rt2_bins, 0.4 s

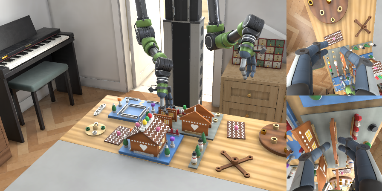R 515 112 76, 0 17 -98, -100 0 0, 19, tips 0 -18 145, 12 17 147, -12 18 147. L 449 489 294, 17 12 -98, 95 -29 12, 30, tips 0 24 145, 12 -23 146, -12 -24 147. Base. Camera 1863 635 951, -79 -39 -48, -41 91 -7

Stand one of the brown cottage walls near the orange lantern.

0 128 128 128 128 128 128 240 128 133 128 128 122 128 128 122 128 128 128 128 128 128 128 194 128 128 128 128 128 128 128 128 128 128 128 128
